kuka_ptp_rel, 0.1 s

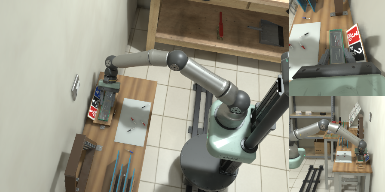R joints 11 59 5 63 42 72 -118, 702 54 48, 0 70 -72, 100 1 0, 48. Torso joints 505. Camera 445 942 1659, 4 -52 -86, -98 -17 6

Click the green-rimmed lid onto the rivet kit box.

PTP_REL {A1 0.03, A2 0.17, A3 0.03, A4 0.01, A5 0.00, A6 -0.11, A7 -0.12}
GRIP(38.2)
